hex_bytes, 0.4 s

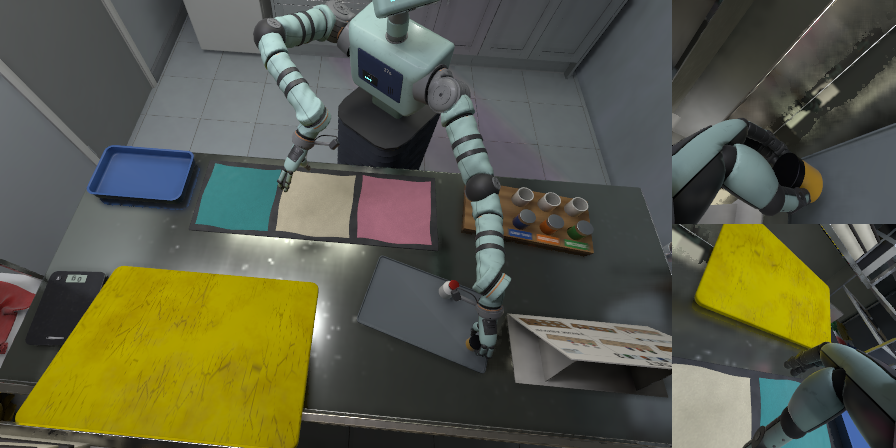R -105 861 573, 0 100 0, -68 0 -73, 81, tips 13 -10 103, 18 89 104, 3 90 105. L 398 981 119, 2 99 -14, -11 14 98, 32, tips 12 -16 104, 17 -60 105, 3 -60 105. Base. Camera 1055, 1 90 44, 100 -1 0

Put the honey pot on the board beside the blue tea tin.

80080080080080080000080080080080080080080080080079B9AA4F0801815827C9F800800800800800800800800800800800800
